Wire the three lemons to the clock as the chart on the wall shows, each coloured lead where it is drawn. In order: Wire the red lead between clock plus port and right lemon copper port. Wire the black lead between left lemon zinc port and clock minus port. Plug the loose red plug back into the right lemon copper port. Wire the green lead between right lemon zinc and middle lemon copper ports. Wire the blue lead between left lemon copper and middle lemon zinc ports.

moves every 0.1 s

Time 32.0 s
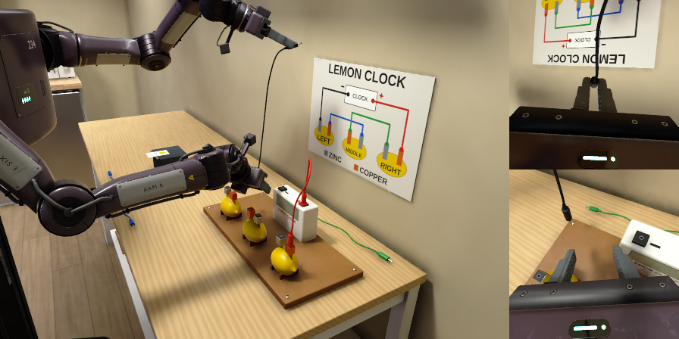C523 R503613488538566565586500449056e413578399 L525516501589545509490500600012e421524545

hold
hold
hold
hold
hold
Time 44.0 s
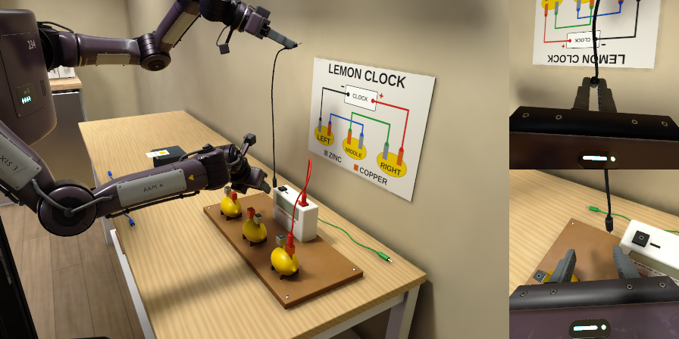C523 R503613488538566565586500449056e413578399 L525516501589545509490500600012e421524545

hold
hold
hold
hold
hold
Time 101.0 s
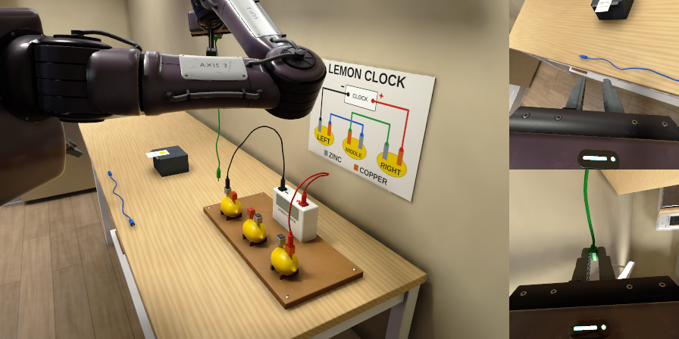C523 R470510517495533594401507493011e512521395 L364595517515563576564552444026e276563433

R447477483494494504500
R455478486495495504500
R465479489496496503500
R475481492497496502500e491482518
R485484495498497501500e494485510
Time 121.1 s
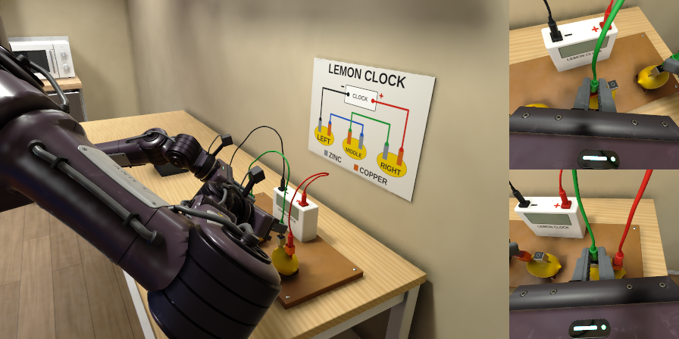C523 R515609430565556551562500421012e489552316 L499609462576565506508499400011e369584463

R498509499 L499510500
R498512499 L499513500
R498512500499500501500 L499514500
R498514500 L499517500
R498516500 L499517500
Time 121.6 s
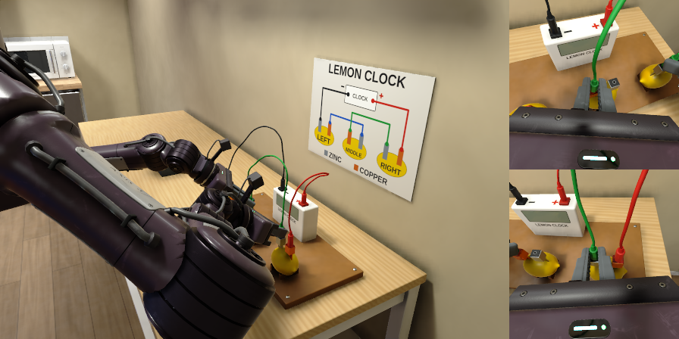C523 R515611430566554552561501421012e488553317 L499612462577563506508500400011e368584463

L499515500
hold
hold
R498507499 L499509500
R498502499498499502514 L499503500499501504515
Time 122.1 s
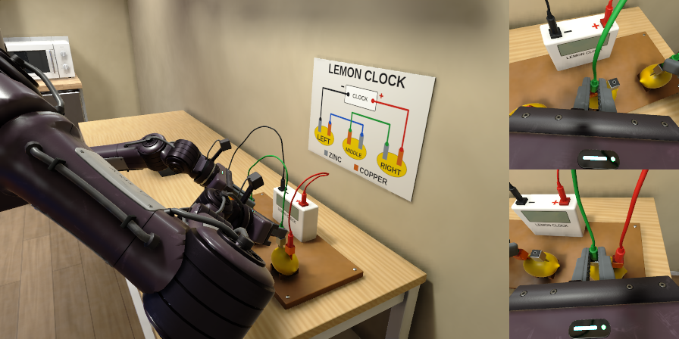C523 R515611430566555552561501421012e488554317 L499612462577564506508499400011e368584463

R498501499 L499502500
hold
hold
hold
L498498499
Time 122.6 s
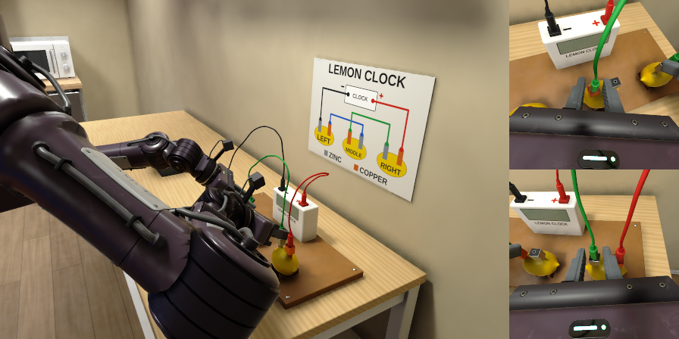C523 R515612430565556551562501421026e488553316 L499612462575566505507499400026e368584463

R498498500
hold
hold
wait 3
R499500499
hold
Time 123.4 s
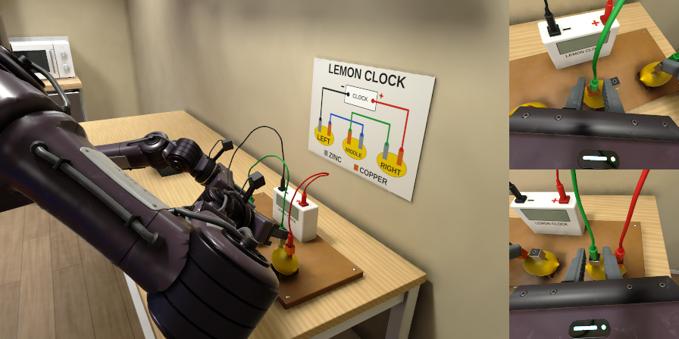C523 R515612429565556552562501421026e488553316 L499612462575566505507499400026e368584463

R499500500
hold
hold
R490494493 L488494499
R481489486 L476489500501500500500
R477487484499501501500 L465488509505500500500
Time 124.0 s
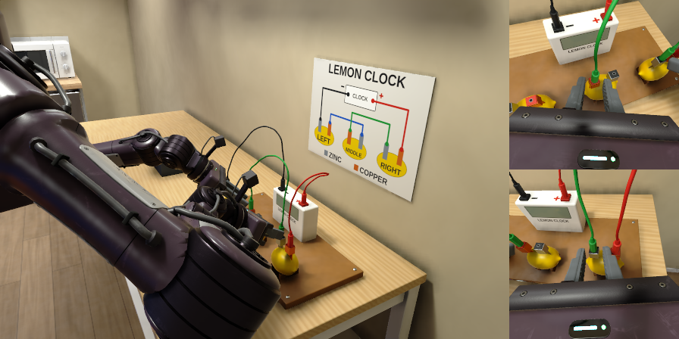C523 R510609426565557551562501421026e488552314 L492609462575566506507501400026e364585463

R478489486498501503500 L459491520510500502500
R482493490497500504500e500492492 L456498533514500504500
R486498494496500505500 L455503544517500506520
R490499497496500505500 L456507548518500507500
R491500496496500505500 L456509549519500509500
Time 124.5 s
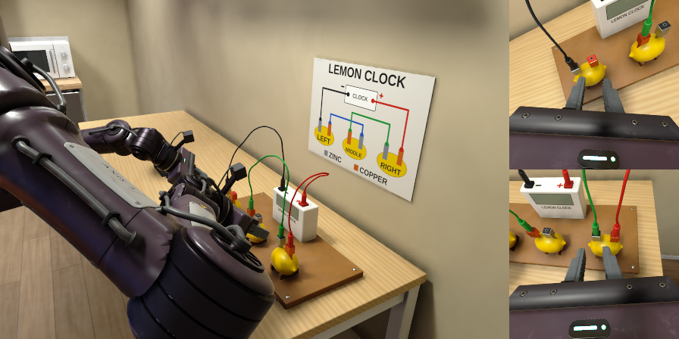C523 R502606422560565547561501421026e487549310 L468610484569568526506531405026e343578473

R492500497496499505500 L456510548519501512500
R494500498496499504500 L456511547519501514500e477473521
R495500498496499504500 L456513548519501517500
R496500498496499504500 L456514548519501520500
R497500499497499503500 L454515546518502523500
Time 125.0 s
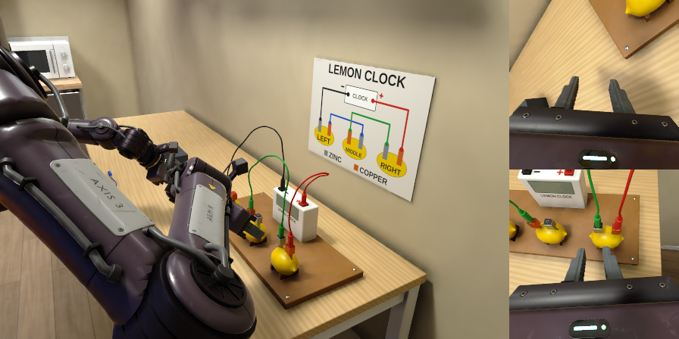C523 R500606421553572544563501422026e483555310 L444617511547572550487562423046e330564484

R498500499497498502500 L453514545516502525500
R498499498497498501500 L451514543514502527500
L449512542512503528500
R499497498499499500500 L448509540509503528500
R499496498499498499500 L448507539506502528500
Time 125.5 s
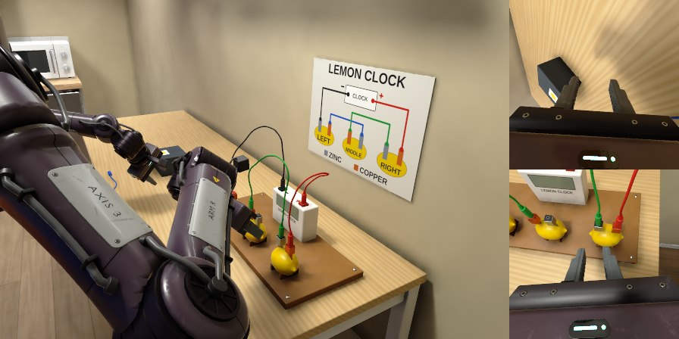C523 R499605420551575543565499424026e482558311 L417624535512574566450562440046e327556488

R498497498 L447505538504502528500
R498497497500499498500 L446503536502502527500
R499496496 L445501535500502525500
R498496495501500498500 L446500535498502523500
R497497496501500498500 L447499535497501521500
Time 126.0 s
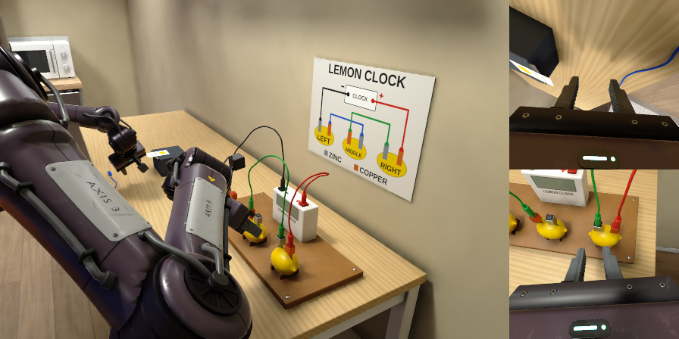C523 R498604419553573543566497425026e483556309 L387625556480571567424531444046e326552490

R498497495501500498500 L448499534497501520500
R498497496 L452500531497501518500
R498497496500501499500 L459500527497500514500
R498498496500501499500 L468502520497500511500
R498499497 L476504515497500509500
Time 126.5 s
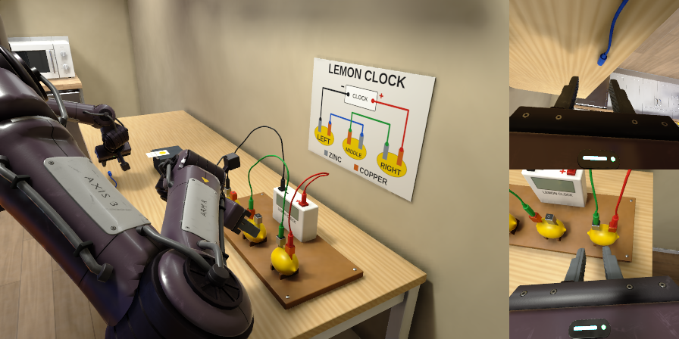C523 R497603417555571543565496424026e483554307 L365627572460567563418505443046e327548492

L485506509498500506500
R499499498 L492506504499500503500
L497503500
L499500499
hold
hold
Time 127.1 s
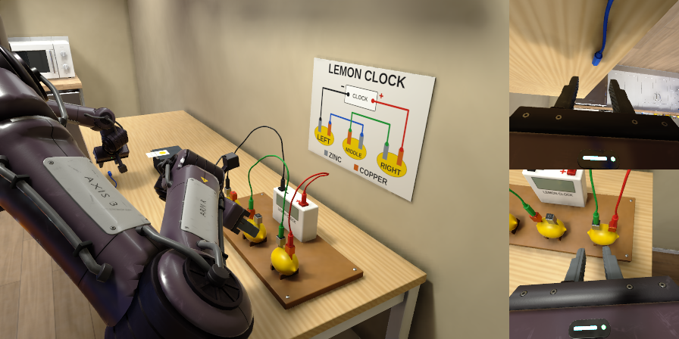C523 R497603417555571543565496424026e483553307 L362629574458566562418500443046e328549493

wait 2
R501500498 L501499497
R501500497
hold
L500498498
hold
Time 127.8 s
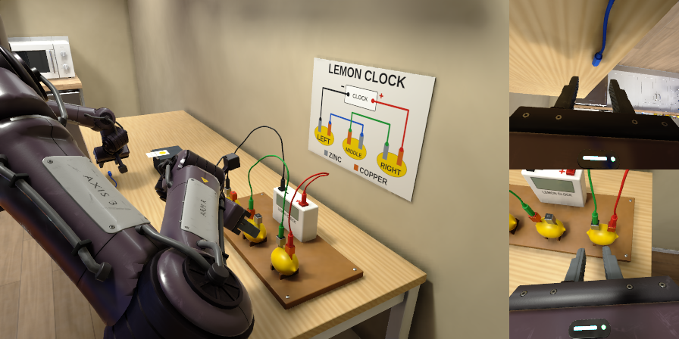C523 R498603417555571543565496424026e483553307 L362629574458566562418500443046e328549493

hold
L498507499500500501500
L497515499
L499516499
L500514499
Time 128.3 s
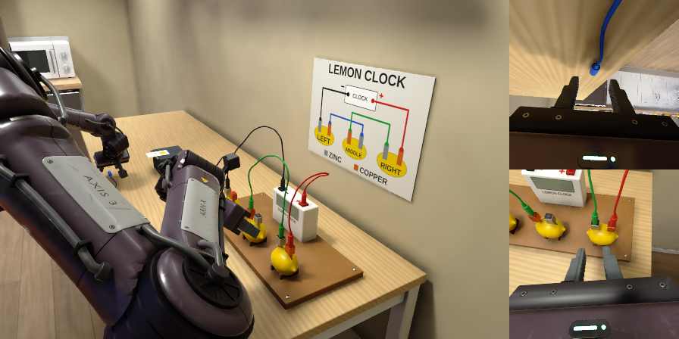C523 R498603417555571543565496424026e483553307 L361635574457566562418499443046e330551492

L500511499
L500508498500500500460
L500505498500500500460
L500502499501500500460
R500500499 L500502499
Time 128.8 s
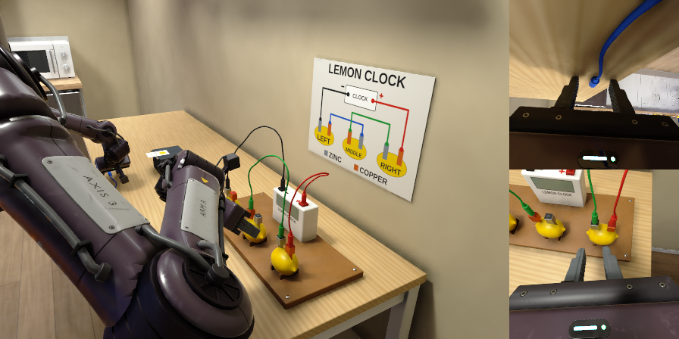C523 R498603417555571543565496424026e483553307 L362639574457565562418500443046e332552492

hold
L499502498499500500466
hold
L497502499
hold
hold
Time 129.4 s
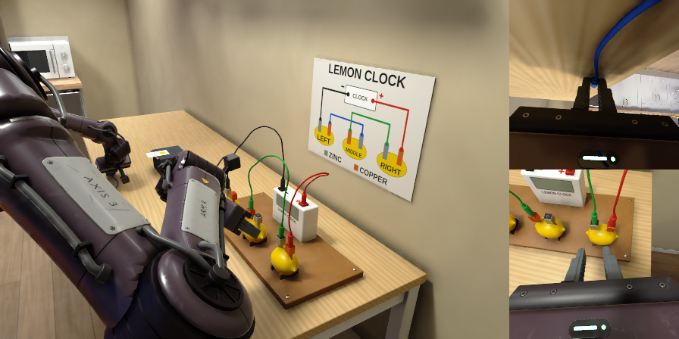C523 R498603417555571543565496424026e483553307 L362639574457565562418500443012e332553492

hold
hold
R498500500500500499530 L498489499500501500500
R495502500500499500500 L501477498500502500500
R485508499500497501500 L515468496499505499500
R474516498500494502500 L529465491498509499500
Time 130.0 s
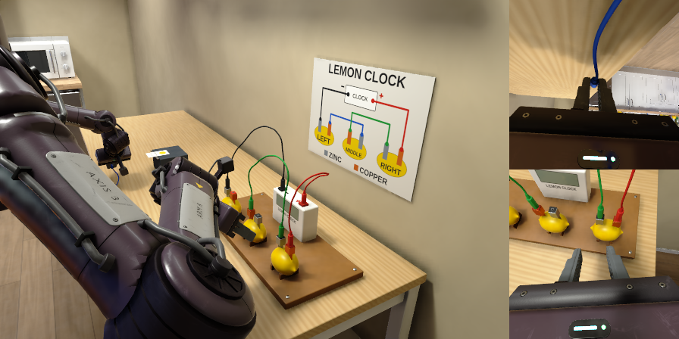C523 R493606417553572545568496426044e484552307 L366629573461567564414500448012e328549493

R466521500499493502500 L542464488498513500500
R461523503499492503500 L551467485498515500500
R459522506499491503500 L554469483499516499500
R460520509499490503500 L554470481499517499500
R462517512499490502500 L553468479499518499500
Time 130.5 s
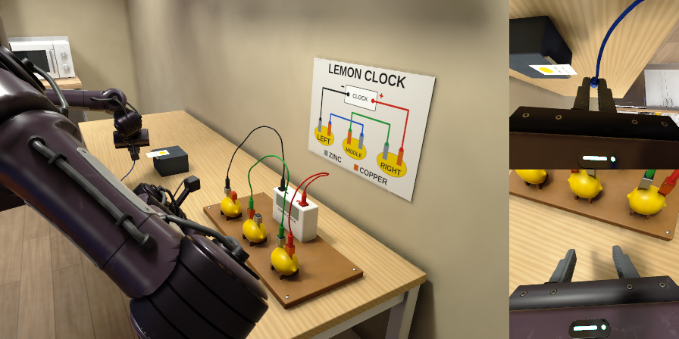C523 R474616421542575550578498437056e486553312 L392613565480569570404500473012e331548494

R464514515499490502500 L551467477500519500500
R468510520499490502500e497518521 L549465475501520500500e510495506
R472506523499490502500e495519521 L547462474502521500500
R476501528500491501500e491521521 L543459473503521499500
R478498531501491501500e487524522 L541457471503522499500
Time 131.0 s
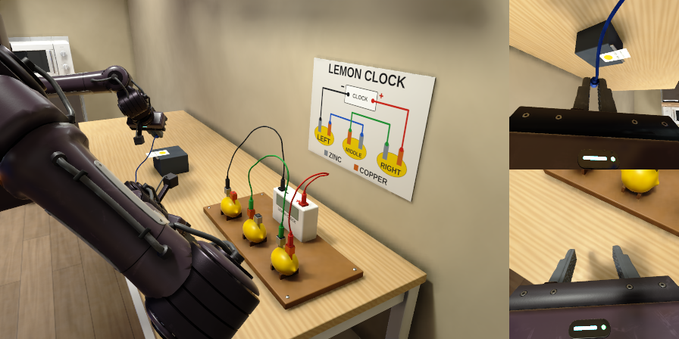C523 R458621434530577556588499453056e484563325 L419593551509567574401500512012e334545497

R482495534501492500500e487523524 L536455470504522499500
R485493538502492500500e486522528 L533453468505523498500
R486492541503492500500e487518531 L529450467506523497500
R486492542503493499500e489514534 L526449466507523496500
R485492544504494499500e491509538 L523448465507523495500
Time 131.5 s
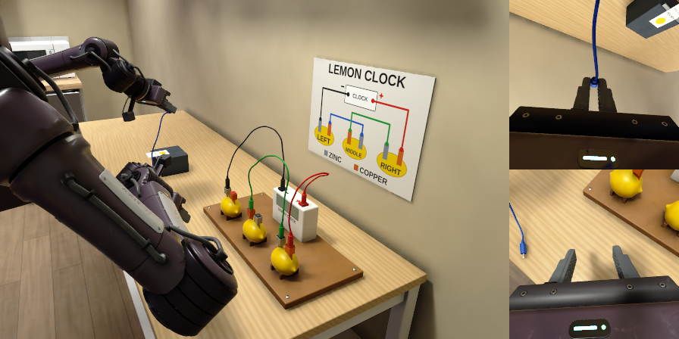C523 R449617458521575563595500468056e478574341 L437564532547557568417500556012e331538498

R483494544505495499500 L521447464506523495500
R480497544505495498500 L520446463505522494500
R478501543506495498500 L520447464505521494500
R478505537506496499500 L517451469505519495500
R480507530505497499500 L514456474504516496500
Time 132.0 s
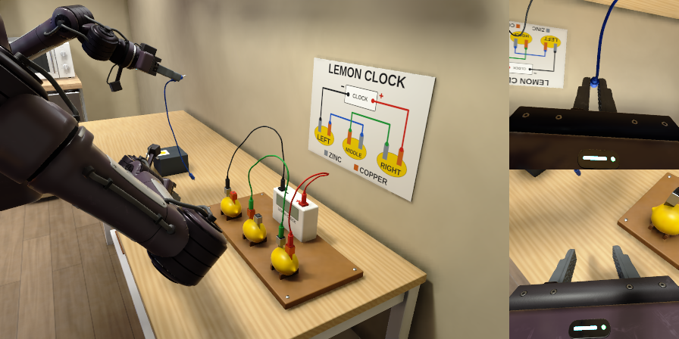C523 R438618482518568571597500476056e474574363 L447537514575545549445500584012e327531498

R484507522 L510463480502511496500
R489507516502499500500e492497519 L507470486501507497500
R494505509502499500500e496497512 L505479492500505499500
R498502505 L502486496
L501492497
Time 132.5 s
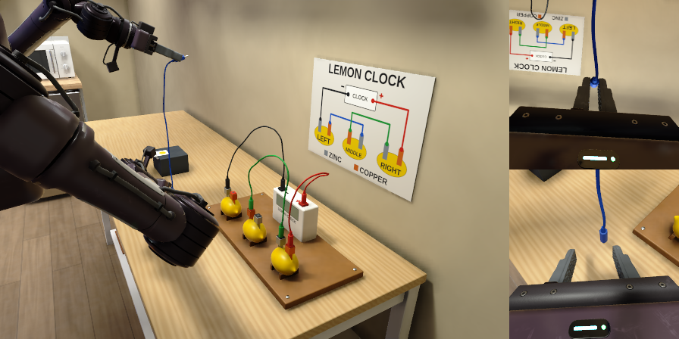C523 R434621490517566574597500477056e470574372 L450525509581542541454500589012e331529500

hold
hold
hold
hold
hold
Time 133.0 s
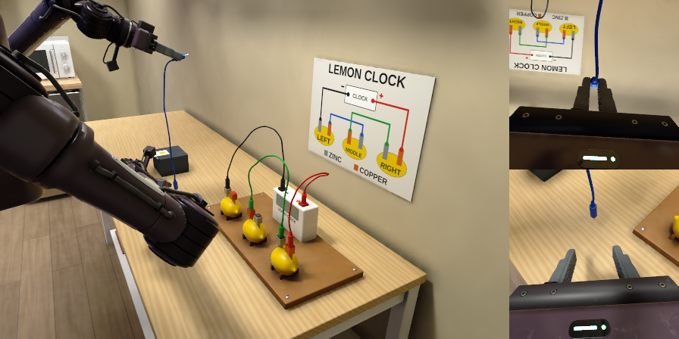C523 R434621490517566574597500478056e470574372 L450524509581542541454500589012e332529500

hold
hold
hold
hold
hold
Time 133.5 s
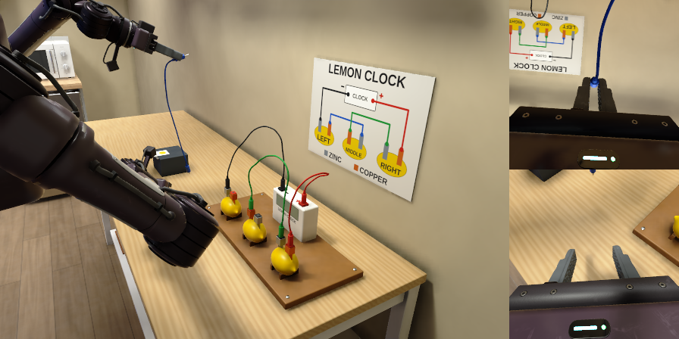C523 R434621489517566574597500478056e470574372 L450524509581542541454500589012e332529500

hold
hold
hold
hold
hold
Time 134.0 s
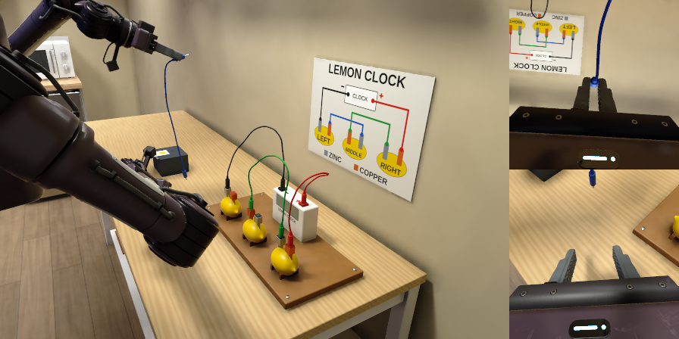C523 R434621489517566574597500478056e470574372 L450524509581542541454500589012e332529500

hold
hold
hold
hold
hold
